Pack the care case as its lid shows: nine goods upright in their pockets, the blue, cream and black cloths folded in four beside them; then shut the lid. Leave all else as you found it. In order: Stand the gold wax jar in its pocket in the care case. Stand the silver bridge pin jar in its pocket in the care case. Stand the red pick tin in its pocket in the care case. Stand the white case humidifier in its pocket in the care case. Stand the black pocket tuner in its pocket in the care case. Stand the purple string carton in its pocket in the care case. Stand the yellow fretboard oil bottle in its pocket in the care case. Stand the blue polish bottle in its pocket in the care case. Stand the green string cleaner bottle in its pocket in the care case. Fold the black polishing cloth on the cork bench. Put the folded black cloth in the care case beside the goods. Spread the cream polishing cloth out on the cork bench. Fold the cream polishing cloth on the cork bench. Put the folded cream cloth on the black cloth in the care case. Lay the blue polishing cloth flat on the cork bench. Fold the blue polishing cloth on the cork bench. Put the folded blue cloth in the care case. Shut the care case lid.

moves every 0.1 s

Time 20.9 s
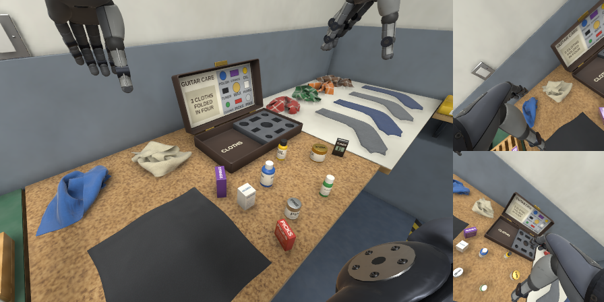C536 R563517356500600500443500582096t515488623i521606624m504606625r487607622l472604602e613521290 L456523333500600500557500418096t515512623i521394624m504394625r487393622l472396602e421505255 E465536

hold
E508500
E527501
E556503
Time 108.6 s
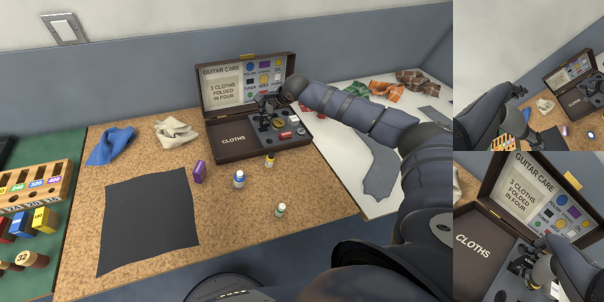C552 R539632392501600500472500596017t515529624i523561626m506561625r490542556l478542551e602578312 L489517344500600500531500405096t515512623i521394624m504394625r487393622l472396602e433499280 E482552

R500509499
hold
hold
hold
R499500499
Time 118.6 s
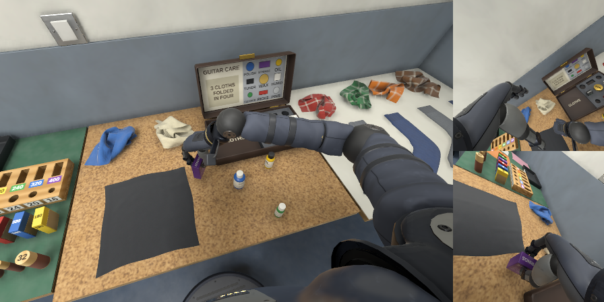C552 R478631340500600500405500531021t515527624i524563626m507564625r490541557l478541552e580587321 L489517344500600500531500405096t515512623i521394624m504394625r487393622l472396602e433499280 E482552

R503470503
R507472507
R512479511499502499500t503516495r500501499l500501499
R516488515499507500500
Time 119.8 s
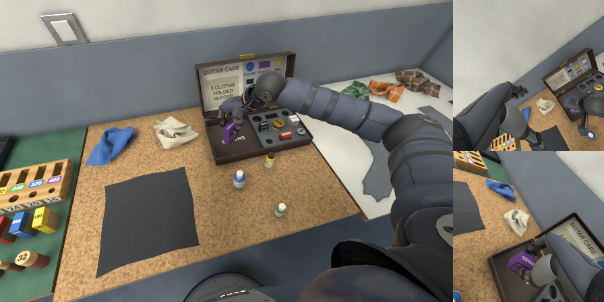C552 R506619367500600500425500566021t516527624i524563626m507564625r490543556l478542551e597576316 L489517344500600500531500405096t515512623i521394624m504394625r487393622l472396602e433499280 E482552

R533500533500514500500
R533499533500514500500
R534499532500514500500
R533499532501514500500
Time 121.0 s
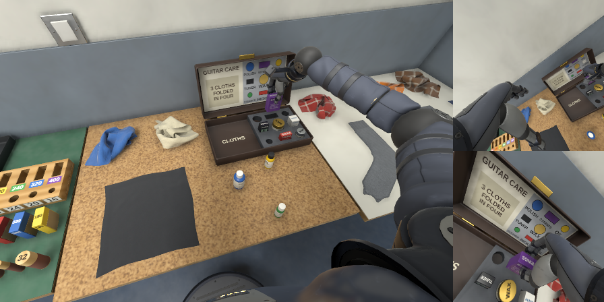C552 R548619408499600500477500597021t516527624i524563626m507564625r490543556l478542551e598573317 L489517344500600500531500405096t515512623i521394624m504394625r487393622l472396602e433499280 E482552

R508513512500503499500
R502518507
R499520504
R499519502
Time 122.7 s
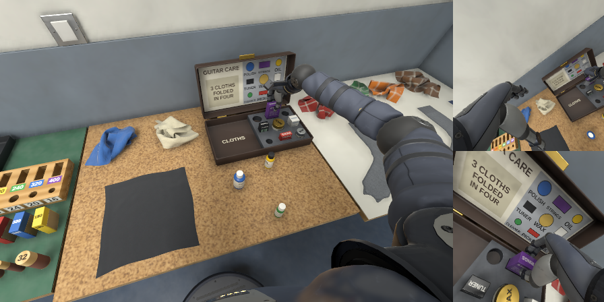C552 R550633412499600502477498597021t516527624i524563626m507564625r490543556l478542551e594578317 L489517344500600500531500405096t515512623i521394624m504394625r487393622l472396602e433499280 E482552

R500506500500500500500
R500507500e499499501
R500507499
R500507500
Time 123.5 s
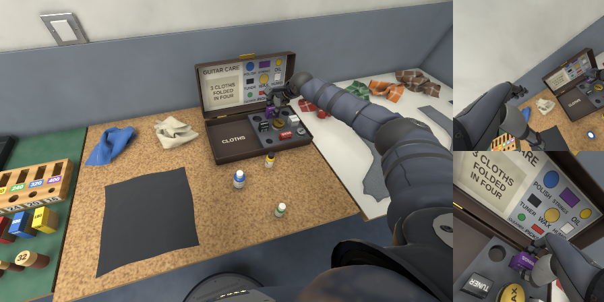C552 R550639412500600502477498597021t516527624i524563626m507564625r490543556l478542551e594580317 L489517344500600500531500405096t515512623i521394624m504394625r487393622l472396602e433499280 E482552

hold
Rt501508499i499495499m499497499
R500500500t501500500i500499500m500499500
Rt500499500i500502500m500502500
Rt500498500i500503500m501503500
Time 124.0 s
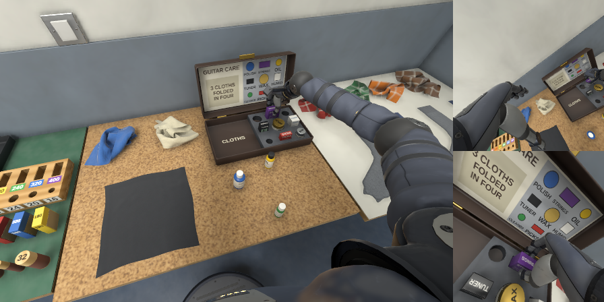C552 R550639412500600502477498597024t516525624i524564626m507565625r490543556l478542551e594580317 L489517344500600500531500405096t515512623i521394624m504394625r487393622l472396602e433499280 E482552

Rt500497500i500504500m500504500
Rt500494500i500509500m500507500r500499502l500499501
Rt500496500i500507500r500500504l501498505
Rr500499504l500499503
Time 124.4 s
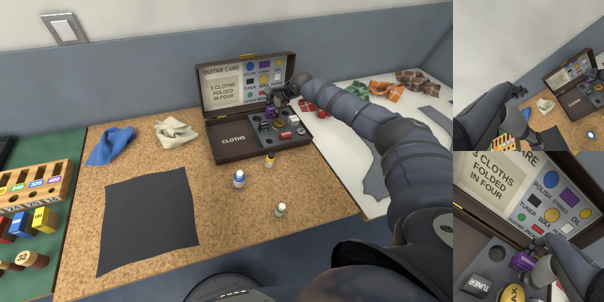C552 R550639412500600502477498597036t516521624i524572626m507572625r490543558l478541552e594580317 L489517344500600500531500405096t515512623i521394624m504394625r487393622l472396602e433499280 E482552

Rr500497504l501498505
Rr500497504l500500503
Ri500500499r500499504
Rr500501503l500500502
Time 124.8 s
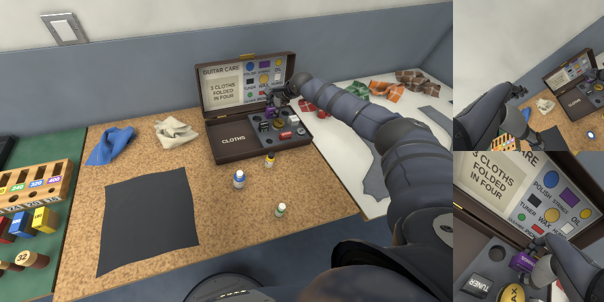C552 R550639412500600502477498597038t516520624i524573626m507573625r490540563l478540557e594580317 L489517344500600500531500405096t515512623i521394624m504394625r487393622l472396602e433499280 E482552

Rr500500502
Rr500500502
Rl501500501
R500496500
R499490500l501499501
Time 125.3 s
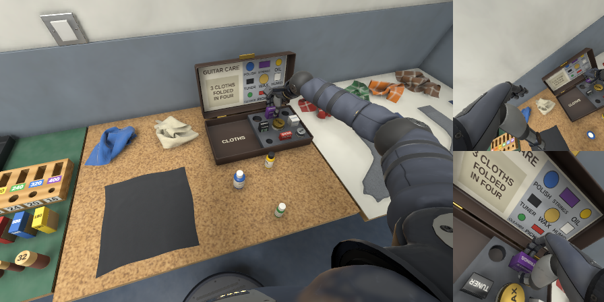C552 R550638412500600502477498597038t516520624i524573625m507573625r490540566l479540559e594579317 L489517344500600500531500405096t515512623i521394624m504394625r487393622l472396602e433499280 E482552

R499481499
R500473498
R499473492i500501500m500501500
R497480480
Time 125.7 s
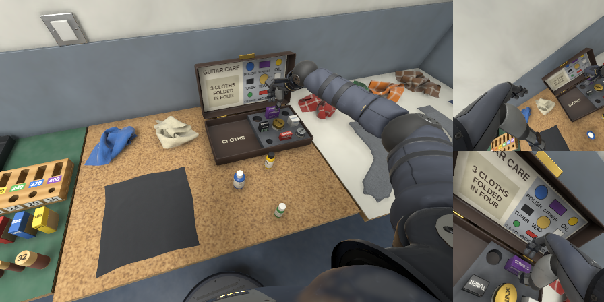C552 R550629410500600502477498597038t516520624i524573625m507573625r490540566l479539560e597576317 L489517344500600500531500405096t515512623i521394624m504394625r487393622l472396602e433499280 E482552

R495488467500501500500t499499500m500502500
R494495458499502500500
R493499454t500498500i500501500
R492500453499501500500t500499500
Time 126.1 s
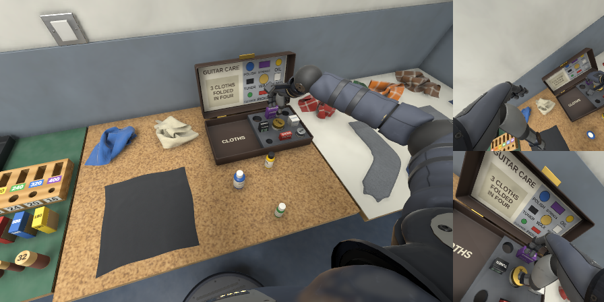C552 R547625394500600502479498598040t515519624i524574625m507575625r490540566l479539560e607574309 L489517344500600500531500405096t515512623i521394624m504394625r487393622l472396602e433499280 E482552

R492500452499501500500t500498500i500502500m500501500e520492483
R492500452499502500500t500499500e518491484
R492501452t500498500m500501500e516491485
R492501453499501500500t500499500e513494486
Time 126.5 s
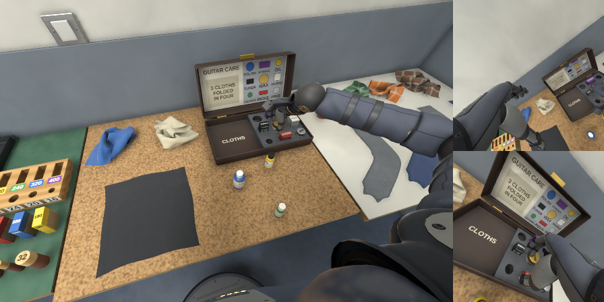C552 R544625374500600502481498598043t515518624i524576625m507576625r490540566l479539560e615571302 L489517344500600500531500405096t515512623i521394624m504394625r487393622l472396602e433499280 E482552

R493501453499501500500t500498500i500501500m500502500
R493500453498502500500t500499500
R493503461
R496509475
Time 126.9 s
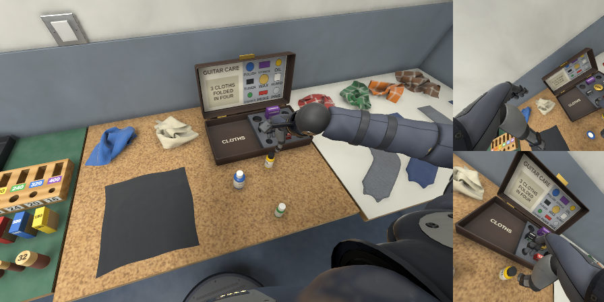C552 R541626355500600501483499599046t515516624i524577625m507578625r490540566l479539560e619570297 L489517344500600500531500405096t515512623i521394624m504394625r487393622l472396602e433499280 E482552

R498514488
R499513497
R499509500500500500500
hold
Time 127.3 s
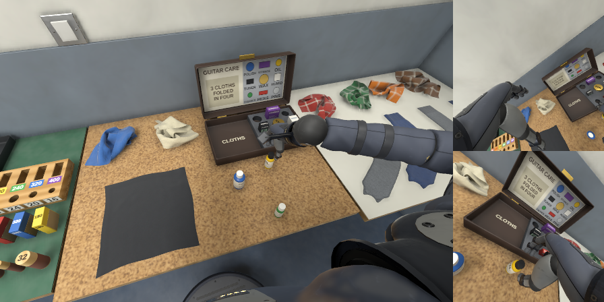C552 R540631352500600500483500599046t515516624i524577625m507578625r490540566l479539560e619571296 L489517344500600500531500405096t515512623i521394624m504394625r487393622l472396602e433499280 E482552

R500501500
R500500500
hold
R500502500m499499500
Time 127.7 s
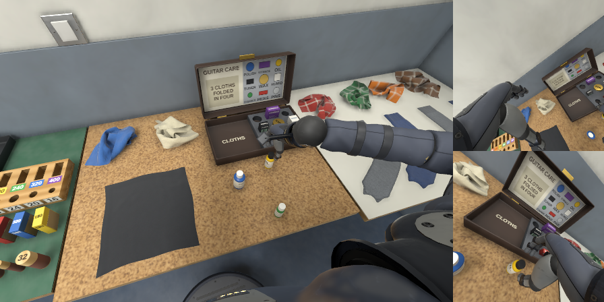C552 R540631352500600500483500599046t515516624i524577625m507578625r490540566l479539560e619571296 L489517344500600500531500405096t515512623i521394624m504394625r487393622l472396602e433499280 E482552

R500505500
R500510501t500503500i500499500
R500515501t501508499i499497500m500497499r500500498l500501499
R500517501t500502500i500499500m500499500r500499500l500501500
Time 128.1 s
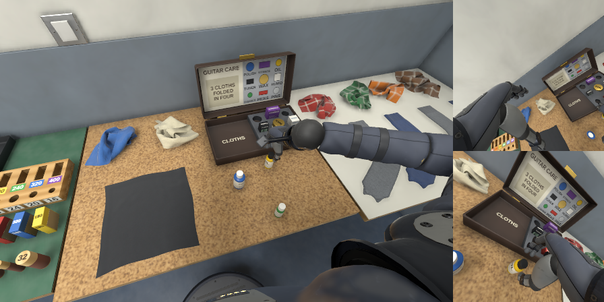C552 R540636352500600500483500599042t515519624i524576625m506576625r490540566l479539559e618573296 L489517344500600500531500405096t515512623i521394624m504394625r487393622l472396602e433499280 E482552

R499516501t500499500r500500501
R500515500r500500501l500500501
R500514500
R500512500t500499500
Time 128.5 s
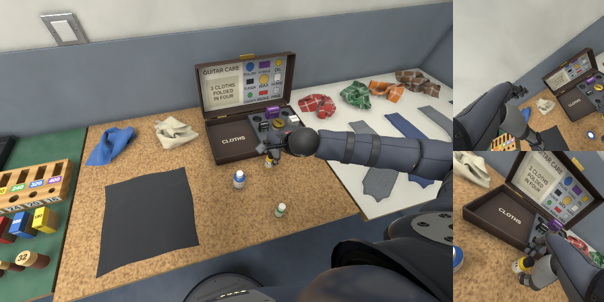C552 R540642353500600500483500599042t515519624i524576625m506576625r490540566l479540560e617576296 L489517344500600500531500405096t515512623i521394624m504394625r487393622l472396602e433499280 E482552

R500509500
R500506499
hold
hold
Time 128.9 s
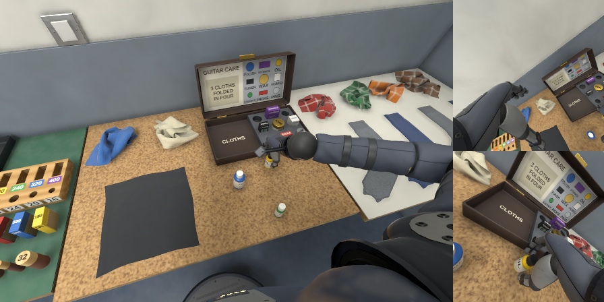C552 R540645353500600500483500599042t515518624i524576625m506575625r490540566l479539560e617577296 L489517344500600500531500405096t515512623i521394624m504394625r487393622l472396602e433499280 E482552

hold
Rt500505500i500496500m500495500
hold
Ri500496500m500495500
Rt500504500i500496500m500495500
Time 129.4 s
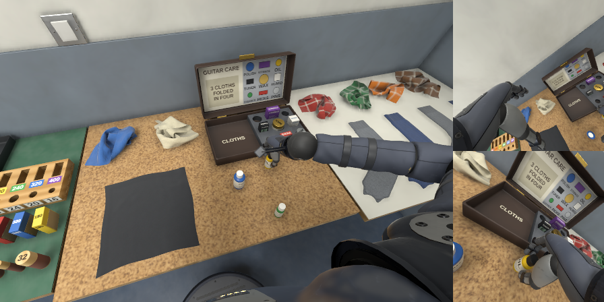C552 R540645352500600500483500599034t515523624i524572625m506571625r490540566l479539560e617577296 L489517344500600500531500405096t515512623i521394624m504394625r487393622l472396602e433499280 E482552

Rt500504500i500496500m500495500
Ri500496500m500495500
Rt500504500i500496500m500495500
Rt500499500i500496500m501500500
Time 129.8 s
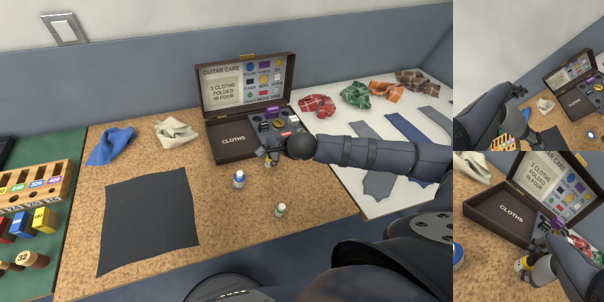C552 R540645352500600500483500599026t515526624i524567625m506566626r490540566l479539560e617577296 L489517344500600500531500405096t515512623i521394624m504394625r487393622l472396602e433499280 E482552

Ri500496501
Rt500502499i500501500m500498499
Rt501512498i499498499m499494498r500500498l500500499
Rt502518496i499495498m499491497r500500497l500500497
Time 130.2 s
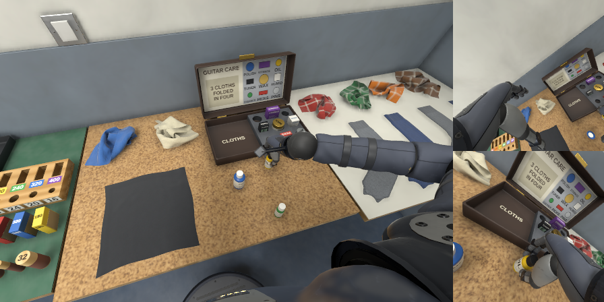C552 R540645352500600500483500599025t515526624i524566625m506565625r490540566l479539560e617577296 L489517344500600500531500405096t515512623i521394624m504394625r487393622l472396602e433499280 E482552

Rt501516496i499493498r500500497l501500497
Rm500491497r500500497
Rt500515496i499492498r500500497l501501498
Rr500500497l500500498
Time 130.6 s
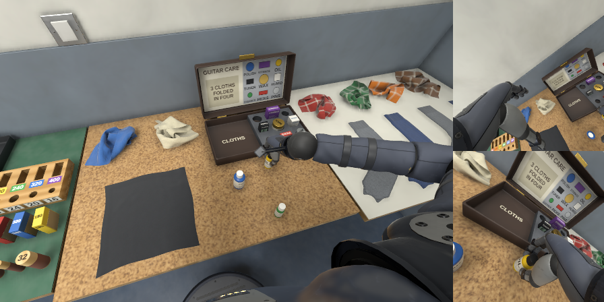C552 R540645352500600500483500599022t516528624i524566625m506565625r490540562l479540556e617577296 L489517344500600500531500405096t515512623i521394624m504394625r487393622l472396602e433499280 E482552

Rt500516496r500500497l500500498
R499496500m500491497r500500497l500500498
R499490500t501517495l500501498
R500482501i499492498m500490496r500501498l500501498
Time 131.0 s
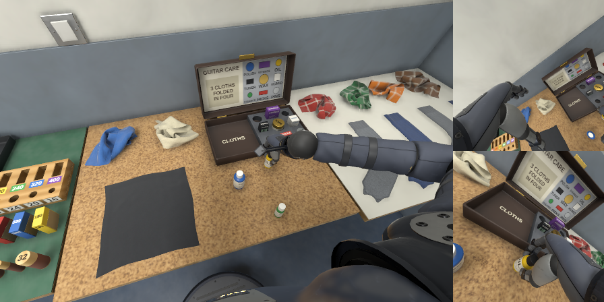C552 R540643352500600500483500599022t515527624i524565625m506565626r490540559l479540554e617577296 L489517344500600500531500405096t515512623i521394624m504394625r487393622l472396602e433499280 E482552

R500475500t501518495l500501498
R500470500r500501498l500501498
R500469500t502519494i498491497r499501499
R501469502m499489496
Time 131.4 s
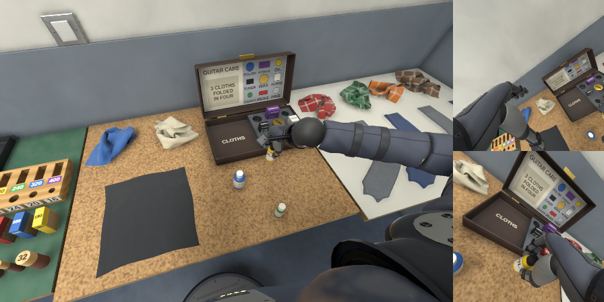C552 R540632353500600500483500599022t515528624i524565625m507565625r490541557l478542551e619572296 L489517344500600500531500405096t515512623i521394624m504394625r487393622l472396602e433499280 E482552

R502470504r499502499e501486503
R505475512t502520494
R509483523
R514491533i499490497
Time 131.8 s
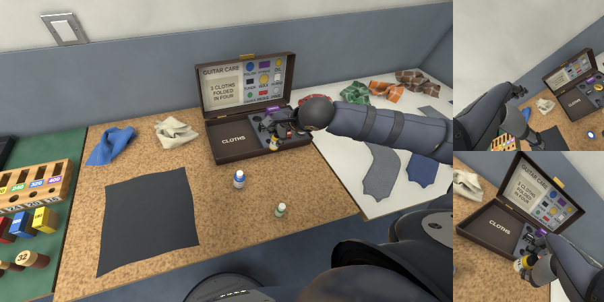C552 R543621358500600500483500599022t515528624i523565625m506564625r490543556l478542551e620568297 L489517344500600500531500405096t515512623i521394624m504394625r487393622l472396602e433499280 E482552

R516496540
R518499542
R518500542
R517499542
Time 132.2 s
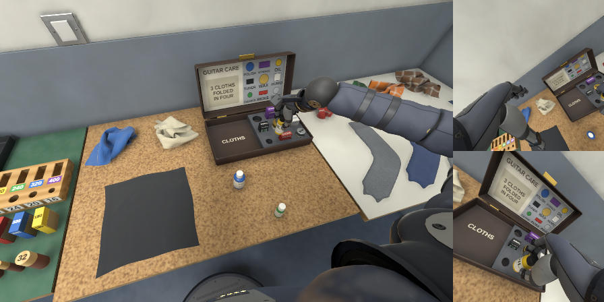C552 R550620375500600500483500599022t515528624i524565625m506564625r490543556l478542551e617568300 L489517344500600500531500405096t515512623i521394624m504394625r487393622l472396602e433499280 E482552

R517499542
R517499542
R518500542
R518500542
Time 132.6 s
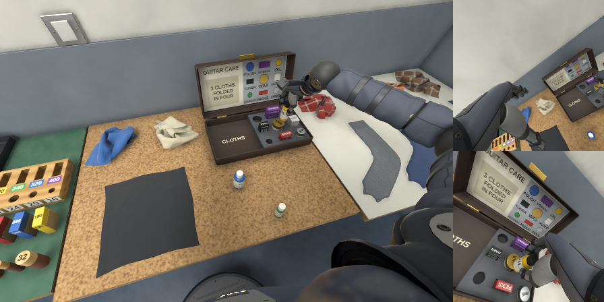C552 R557620393500600500483500599022t515528624i524565625m506564625r490543556l478542551e612571306 L489517344500600500531500405096t515512623i521394624m504394625r487393622l472396602e433499280 E482552

R517500542
R516500540t501521493m500489495
R515501537
R511506528
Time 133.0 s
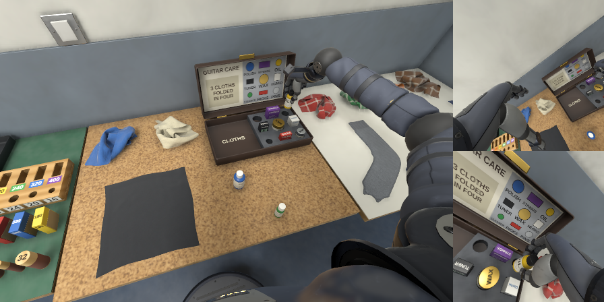C552 R565621410500600499483500599022t515528624i524565625m506564625r490543556l478542551e602572314 L489517344500600500531500405096t515512623i521394624m504394625r487393622l472396602e433499280 E482552

R506513516
R502518507e493503504
R500520503
R500519501
